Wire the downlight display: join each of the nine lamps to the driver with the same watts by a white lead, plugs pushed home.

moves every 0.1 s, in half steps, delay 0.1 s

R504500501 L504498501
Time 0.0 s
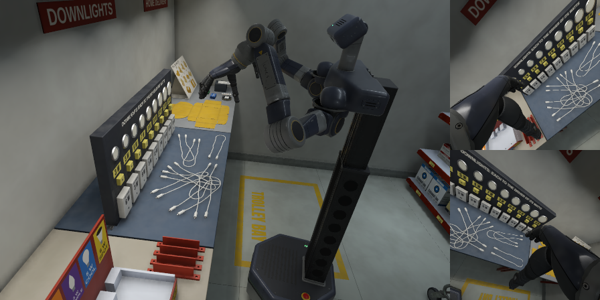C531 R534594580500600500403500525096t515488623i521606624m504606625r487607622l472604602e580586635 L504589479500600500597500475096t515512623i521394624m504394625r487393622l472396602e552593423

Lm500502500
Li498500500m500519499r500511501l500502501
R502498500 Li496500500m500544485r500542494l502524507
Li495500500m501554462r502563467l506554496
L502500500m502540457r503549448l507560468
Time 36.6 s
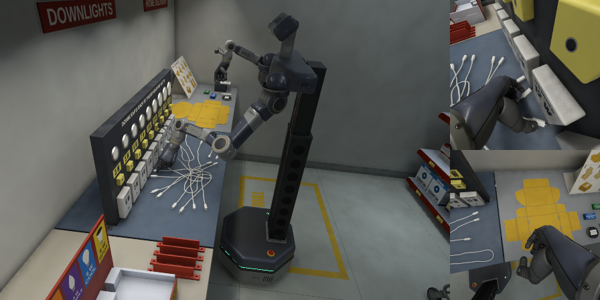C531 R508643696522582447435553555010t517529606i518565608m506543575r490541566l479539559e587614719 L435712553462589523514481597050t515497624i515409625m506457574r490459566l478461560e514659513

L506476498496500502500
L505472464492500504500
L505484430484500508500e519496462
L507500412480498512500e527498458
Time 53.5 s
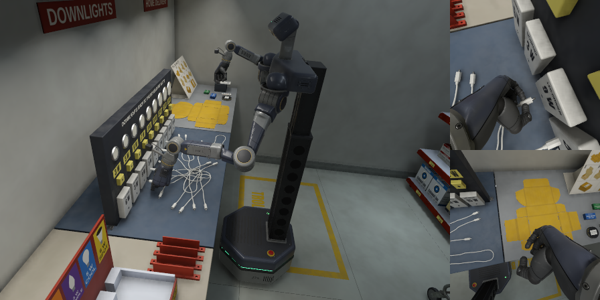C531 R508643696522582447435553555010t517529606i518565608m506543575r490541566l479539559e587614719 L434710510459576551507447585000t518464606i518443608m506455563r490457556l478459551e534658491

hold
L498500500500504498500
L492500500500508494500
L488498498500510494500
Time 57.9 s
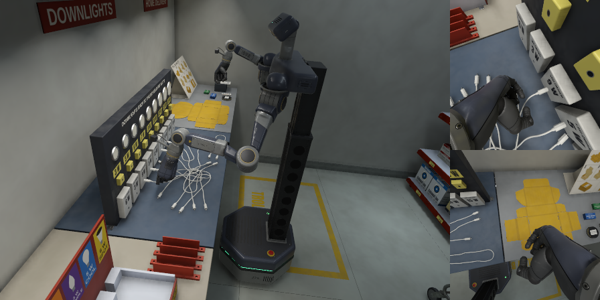C531 R508643695522582447435553555010t517529606i518565608m506543575r490541566l479539559e587614719 L443699515465582546512456589010t517471606i517435608m506456574r490459564l478460558e537656488

L508478602470506510500l501500501e454498525
L496490604470508510500r500501501l501500501e437496535
L484502602472508510500r500501501e425494549
L476512598474508510500l500501501e423494563
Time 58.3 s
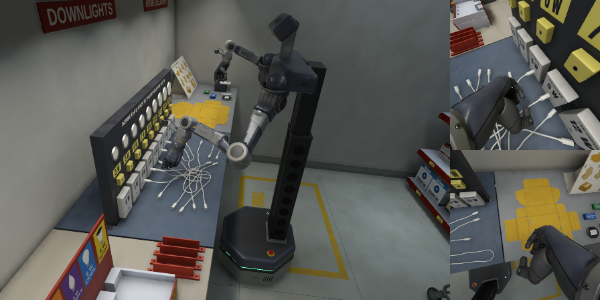C531 R508643696522582447435553555010t517529606i518565608m506543575r490541566l479539559e587614719 L443697536461588528519478596010t517471606i517435608m506456574r490460566l479460559e524655495

L474522592476508510500e431496569
L479530582478506510500e443500569
L487538564482506510500e461506559
L493540546488504508500e477508548
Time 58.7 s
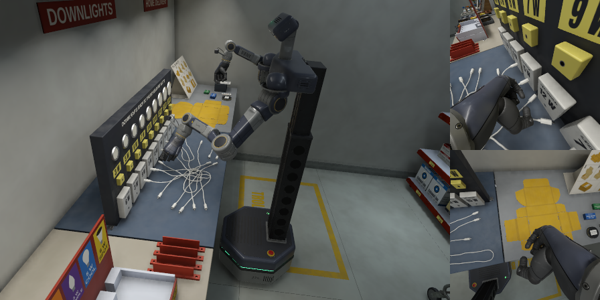C531 R508643696522582447435553555010t517529606i518565608m506543575r490541566l479539559e587615719 L438704554456589515525496597010t517471606i517435608m506456574r490460566l478461560e512655509

L498532528492502504500
L500520514496502502500
L502510506
hold
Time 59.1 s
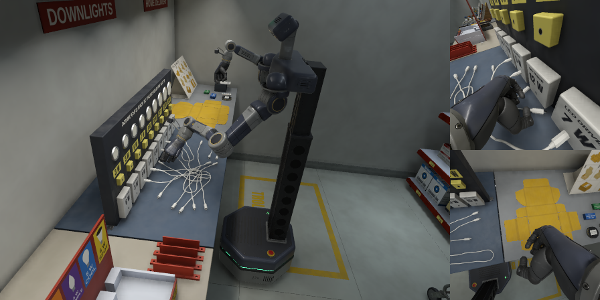C531 R508643696522582447435553555010t517529606i518565608m506543575r490541566l479539559e587614719 L437709558455588512526500596010t517471606i517435608m506456574r490460566l478461560e510656514

hold
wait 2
L496506502
L488516508
L482524516
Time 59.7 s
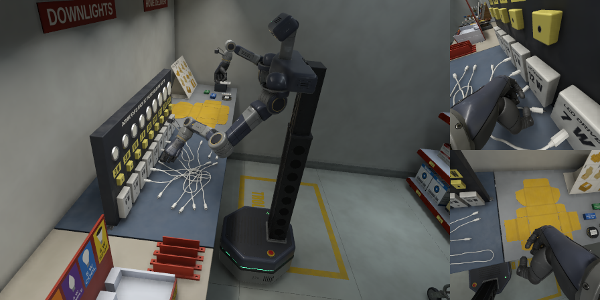C531 R508643696522582447435553555010t517529606i518565608m506543575r490541566l479539559e587614719 L436710559455588513526500596010t517471606i517435608m506456574r490460566l478461560e510657516

L480530518
L488534512
L496530504
L500522500
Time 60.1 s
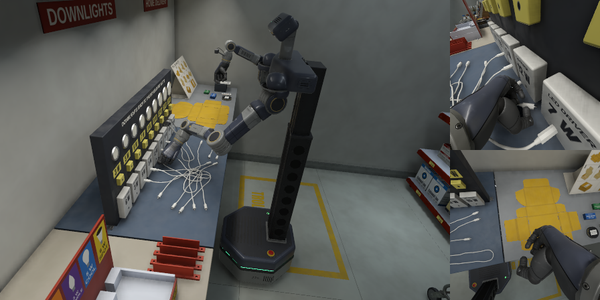C531 R508643696522582447435553555010t517529606i518565608m506543575r490541566l479539559e587614719 L432717562455588512526500596010t517471606i517435608m506456574r490460566l478461560e509658522

L502514498
hold
L502502498
hold
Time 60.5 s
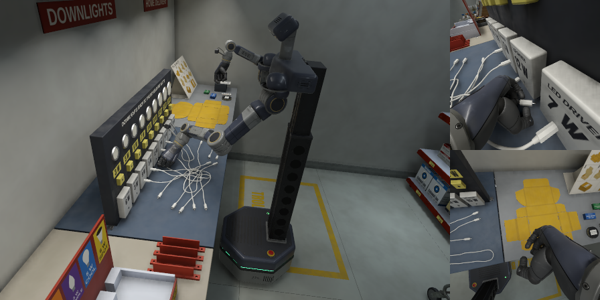C531 R508643696522582447435553555010t517529606i518565608m506543575r490541566l479539559e587614719 L432719562455588512526500596010t517471606i518435608m506456574r490460566l478461560e509658522

hold
Lt500495500i500505500
hold
Li501505500
Li501505500
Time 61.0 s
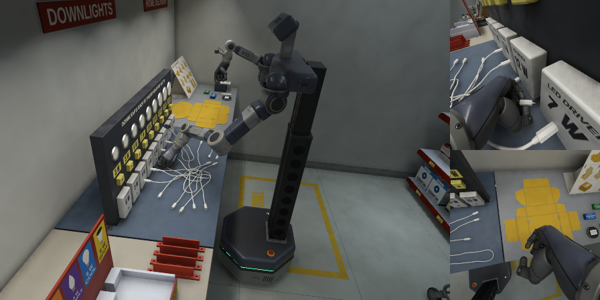C531 R508643696522582447435553555010t517529606i518565608m506543575r490541566l479539559e587614719 L432719562455588512526500596005t518467606i518439608m506456574r490460566l478461560e509658522

Lt500498498i501505498
Lt502486492i503515491m500500497r500499498l501499498
Lt503476485i505522484r500500497
Lt502479488i504519488m500500497r500500497l501499497
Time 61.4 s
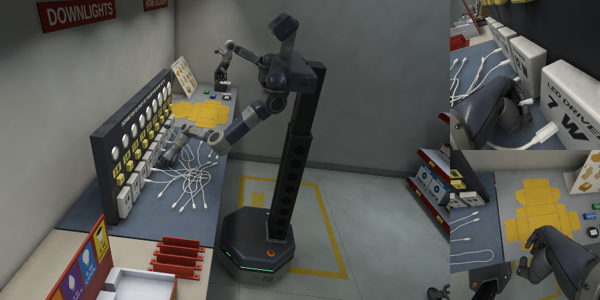C531 R508643696522582447435553555010t517529606i518565608m506543575r490541566l479539559e587614719 L432720562455588513526500596001t519465605i519443606m506456572r490460564l479461558e509658522

L508494496t501483491i503515491m500500497r500500497
L518486492t500487494i502512494m500500497r500500497l500500498e502496484
L528470488m500500497r500500497l500500498e506494470
L536446483502500500500m500500497r500500497l500500498e513494458
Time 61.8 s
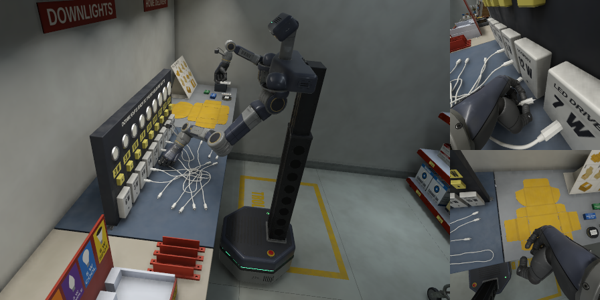C531 R508643696522582447435553555010t517529606i518565608m506543575r490541566l479539559e587614719 L436717561455588513526500596000t517465606i523444607m506456568r490460561l479460555e510658519

L536428471508498498500t503486492i498512493m500500497l500499498e521492448
L529420458518494494500m500500497r500499497l500499498e525490442
L519420448526492492500t504484490i499515491m500500497l500499498e527488440
L511422440530490492500t503481487i504518487m500499498l500499498e533488441
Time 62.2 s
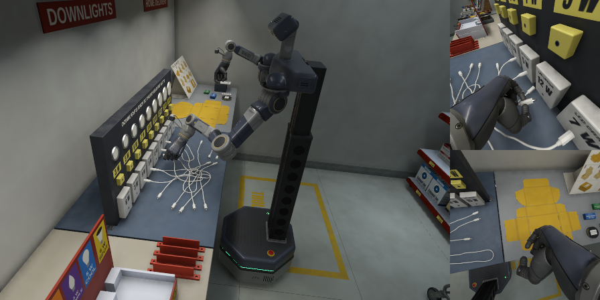C531 R508643696522582447435553555010t517529606i518565608m506543575r490541566l479539559e587614719 L442700554457588522523487597000t517465606i519444608m507456564r490459558l478459552e515656506

L509424434534488493500t503478486i505520485r500499499e537490447
L507424432536488493500t503479486m500499499e537492451
L505426436536490493500t502483490i504517489m500499498r499499498l500499499e531490458
L503430442534490495500t501488493i503513492e525488468
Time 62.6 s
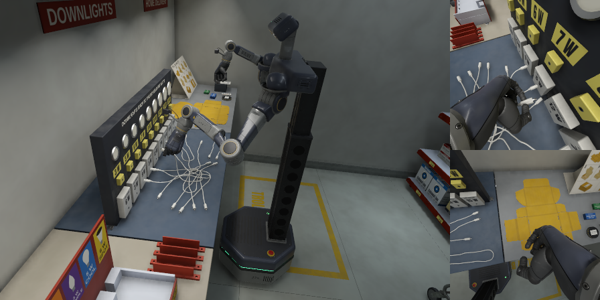C531 R508643696522582447435553555010t517529606i518565608m506543575r490541566l479539559e587614719 L443684540459582541513461591000t517464606i519444607m507455562r490458556l478458551e523654495

L493444452528492496500r500499499
L479464466518494496500t501488493
L470482482510496498500
L474494496
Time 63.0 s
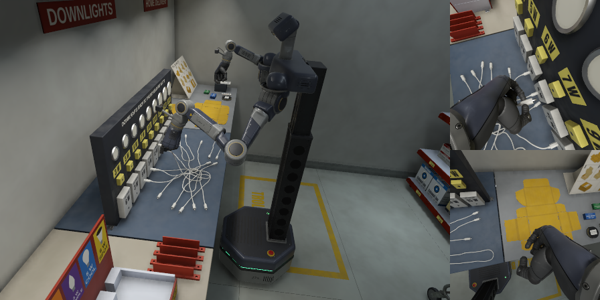C531 R508643696522582447435553555010t517529606i518565608m506543575r490541566l479539559e587614719 L439675533459576551508447585001t516465606i519444607m507454561r490457555l478457550e524651493

L484500500t500488494m500500501
L494500500
hold
hold
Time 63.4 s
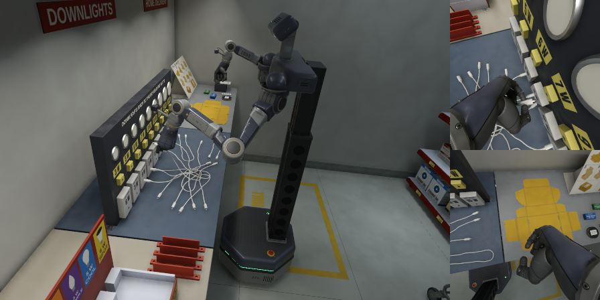C531 R508643696522582447435553555010t517529606i518565608m506543575r490541566l479539559e587614719 L437675533459576551508447585001t515465606i519444608m507454562r490457555l478457550e522651493

hold
hold
hold
hold
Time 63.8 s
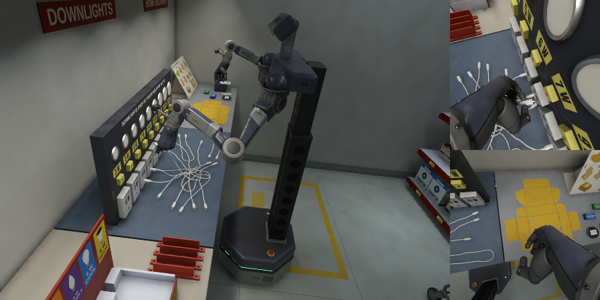C531 R508643696522582447435553555010t517529606i518565608m506543575r490541566l479539559e587614719 L437675533459576551508447585001t515465606i519444608m507454562r490457555l478457550e522651493

L492500500500494498500
L480502500500488496500t500488494i503514491
L474504500500484494500
L476504500500486494500
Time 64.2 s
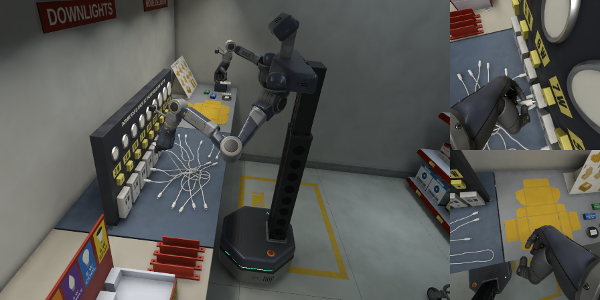C531 R508643696522582447435553555010t517529606i518565608m506543575r490541566l479539559e587614719 L433676533457577548500447585001t513465606i519444607m506454562r490457555l478457550e518649496

L482500500498492498500
L490498500
L494498500
L494498500
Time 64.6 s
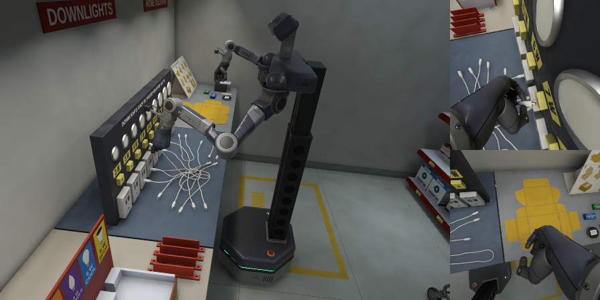C531 R508643696522582447435553555010t517529606i518565608m506543575r490541566l479539559e587614719 L429676534456578546496448585000t512465606i519444607m506454562r490457555l478457550e515648498

L496496500
L498492500e494490496
L500490498
L500490498t505487493i503515489
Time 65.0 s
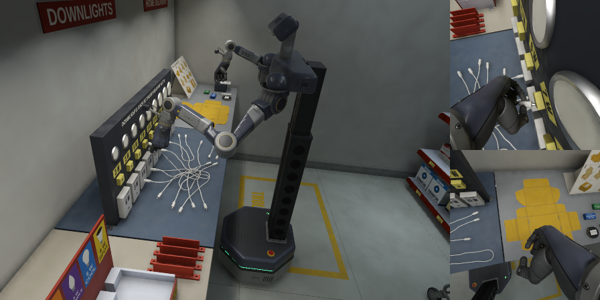C531 R508643696522582447435553555010t517529606i518565608m506543575r490541566l479539559e587615719 L429675533456578545496448585000t511464606i519444607m506454562r490457555l478457550e514646497

Lt505484491i503518486
Lt506481489i504520484
L500500498t506482490i504519485
L500502496t505487494i502515489m500500499r499499499
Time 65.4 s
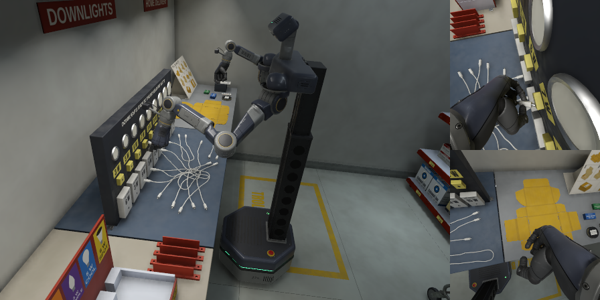C531 R508643696522582447435553555010t517529606i518565608m506543575r490541566l479539559e587614719 L428674533456578546496448585000t510464605i519445607m506454562r490457555l478457550e514646497

L498502498t505490496i502512491
L498502502r500499500
L498498506t506489495i502514490m500500501
L496496508t506486493i503516488
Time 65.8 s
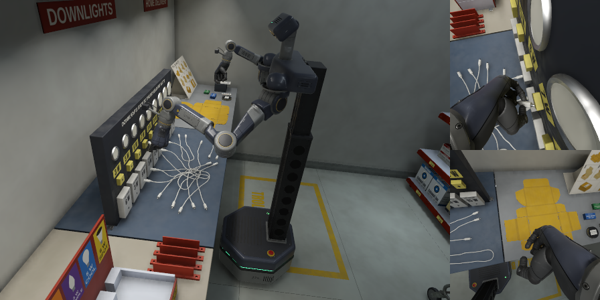C531 R508643696522582447435553555010t517529606i518565608m506543575r490541566l479539559e587614719 L428675534456578546496448585000t510464605i519445607m507454562r490456555l478457550e513646498

L494494506t507483491i503518485
L492494502t508481489i504520483
L490496500t509479488i504522481
L488496500t511477487i505523480
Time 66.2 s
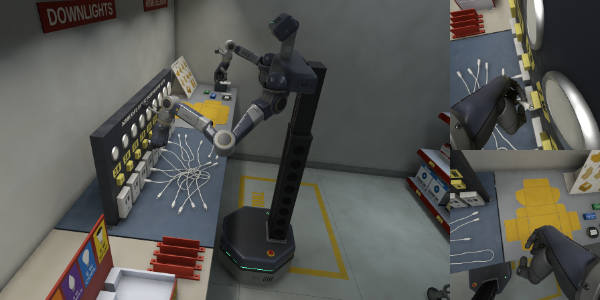C531 R508643696522582447435553555010t517529606i518565608m506543575r490541566l479539559e587614719 L426674535456578546496448585000t507463604i520446607m506454562r490456555l478457550e512645499

L488498504
L490498506t513482491i504519483
L496494508t516480489i504517487
Lt517482492i503514490
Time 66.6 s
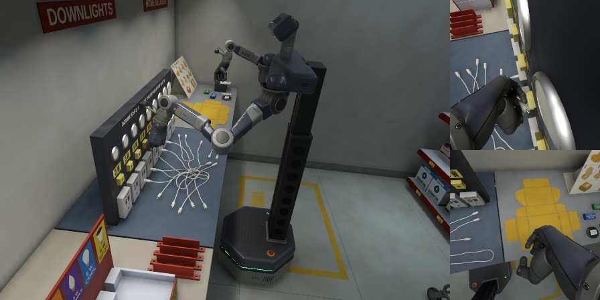C531 R508643696522582447435553555010t517529606i518565608m506543575r490541566l479539559e587614719 L425673536456578546496448585000t503461602i520450606m507454562r490456555l478457550e510644500

L502498502t517480490i504517487
L504500498t518477487i505519484
L504502496t519474483i506522480
Lt518475485i505521482
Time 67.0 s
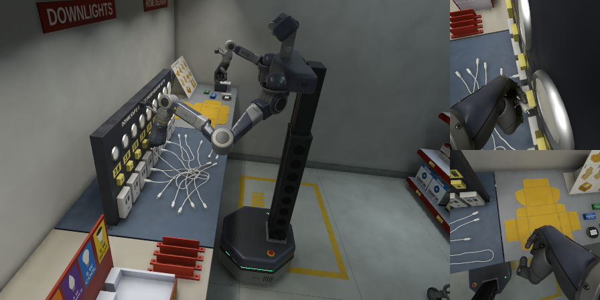C531 R508643696522582447435553555010t517529606i518565608m506543575r490541566l479539559e587614719 L425673536456578546496448585000t502460603i520452607m507454562r490456555l478457550e511644500

Lt518478489i504516486m500500499
Lt517488497i501504496
Lt516499503i498490504m500501502r500501501l501501501
Lt512507506i497484511m500502506r500502505l501502504
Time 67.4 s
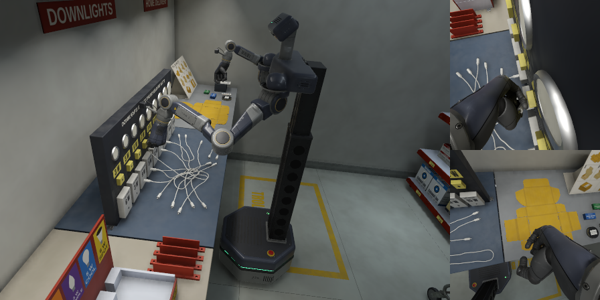C531 R508643696522582447435553555010t517529606i518565608m506543575r490541566l479539559e587614719 L425673536456578546496448585000t505450601i523464597m507455562r490457556l478458551e511644500

Lm500502508r500503507l501503506
Li497485511m500501507r500502507l501502506
Lt516488494i500499504m500500503r500500503l500501503
Lt515498500i497489509m500500501r500500501
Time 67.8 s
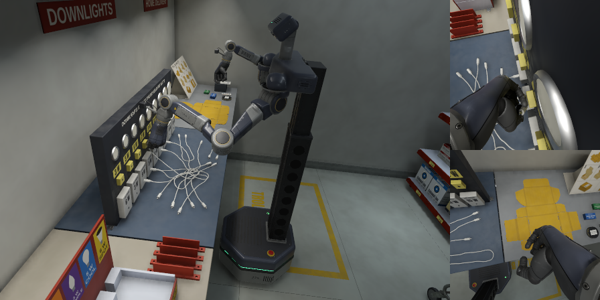C531 R508643696522582447435553555010t517529606i518565608m506543575r490541566l479539559e587614719 L425673536456578546496448585000t510457607i521456603m507457571r490459563l479461557e511644500

Lm500500501r500500501l500500501
Li499493504m500500502r500500502
Lm500500503l501500502
hold
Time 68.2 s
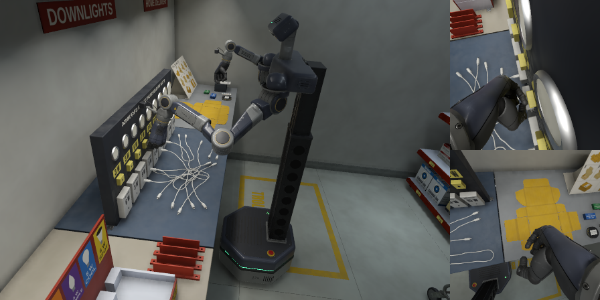C531 R508643696522582447435553555010t517529606i518565608m506543575r490541566l479539559e587614719 L425673536456578546496448585000t510458608i520454604m507457573r490459565l479461558e511644500

Lr500500501l500500501
hold
hold
hold
hold
hold
Lt507500499
Li499494504
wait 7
Lt506500499i499493504
hold
hold
hold
Lt506501500
hold
hold
Li500493505
hold
hold
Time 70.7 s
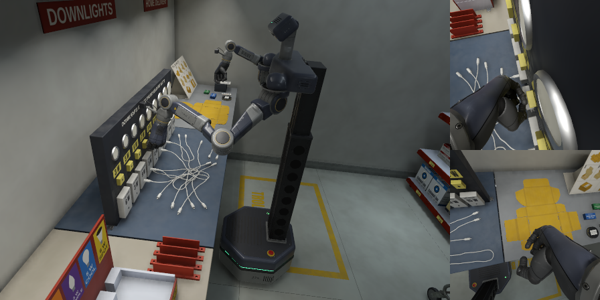C531 R508643696522582447435553555010t517529606i518565608m506543575r490541566l479539559e587614719 L425673536456578546496448585000t511458607i521453603m507457574r490459566l479461559e511644500

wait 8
Lt505501499
hold
hold
L504500500t505498499i501499500m500500499r500500499l500500499
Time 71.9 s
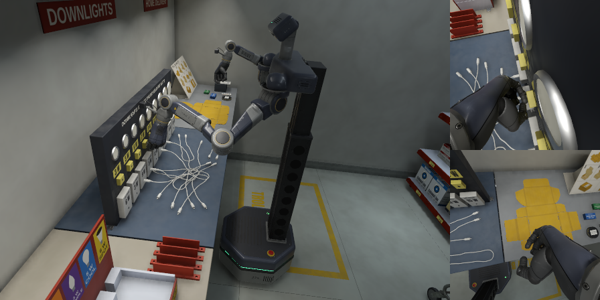C531 R508643696522582447435553555010t517529606i518565608m506543575r490541566l479539559e587614719 L425673536456578546496448585000t514459606i521447608m507457574r490459566l479461559e511644500

L510504500498502500500t502500499i501500499
L520510498492506500500t501506501i500494500m499500500r500501500
L536520499486512502500t500513501i498488501l501500501
L548528501480516504500t500513502i498487501m500500501r500500501e528516482
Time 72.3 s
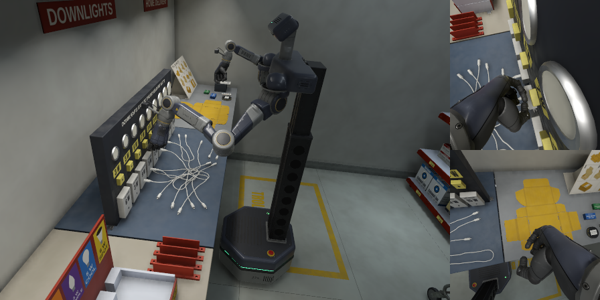C531 R508643696522582447435553555010t517529606i518565608m506543575r490541566l479539559e587614719 L429676536458580543501453588001t516465607i521441608m506457573r490460565l479461559e513647498

L554536501476518504500i498492500e532518481
L554540501474520504500t501503499e534520483
L546546503474520506500t501500499i499500500e534522487
L534550503474522508500e530520490
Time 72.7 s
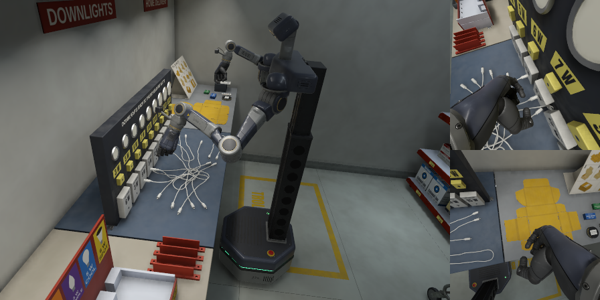C531 R508643696522582447435553555010t517529606i518565608m506543575r490541566l479539559e587614719 L440685536461586533515471594012t517472607i519434608m506457574r490460566l479461560e521651494

L524556504474522510500i499501500e526518494
L520556504474522510500e522516496
L518552504476520510500t500499500i499501500e520514496
L518546502480518510500e518512496
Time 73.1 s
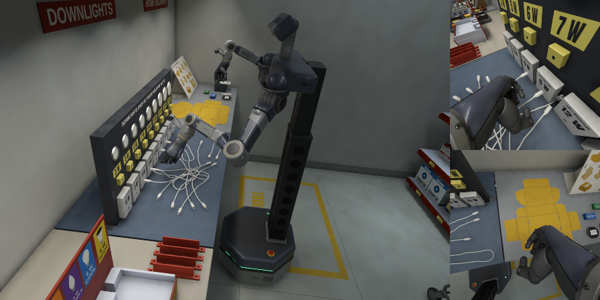C531 R508643696522582447435553555010t517529606i518565608m506543575r490541566l479539559e587614719 L444697536459588522532491594011t517472607i518435608m506457574r490460566l479461560e527655493

L516534502486514508500e516508496
L514520500492508506500
L508508500496504502500
hold
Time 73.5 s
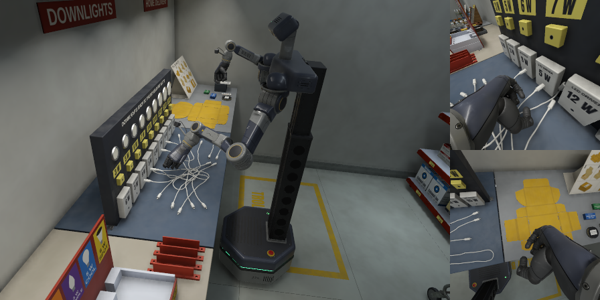C531 R508643696522582447435553555010t517529606i518565608m506543575r490541566l479539559e587614719 L447703537457588519539500592010t517471607i517435608m506457574r490460566l479461560e530656492

hold
L500512500500498498500
L498524504
L494536506502498496500
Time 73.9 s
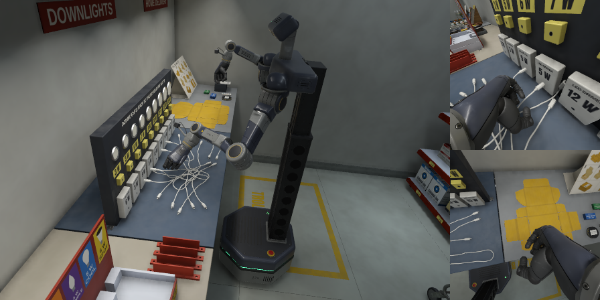C531 R508643696522582447435553555010t517529606i518565608m506543575r490541566l479539559e587614719 L446705537458589518539499592010t517471607i517435608m506457574r490460566l479461560e529657494

L494544506504498494500e488508516
L496542504502498496500
L498534500500498498500
L502530498
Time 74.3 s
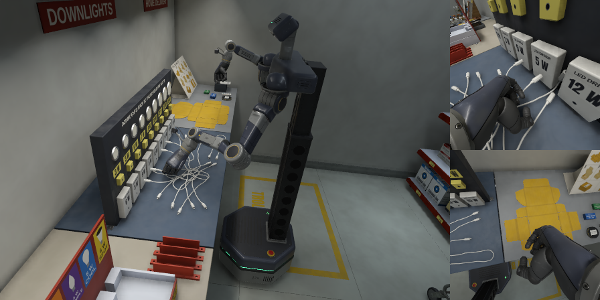C531 R508643696522582447435553555010t517529606i518565608m506543575r490541566l479539559e587614719 L445714538460590519537497593010t517471607i517435608m506457574r490460566l479461560e528659496

L504528496
L504524496
L502518496
L502512496
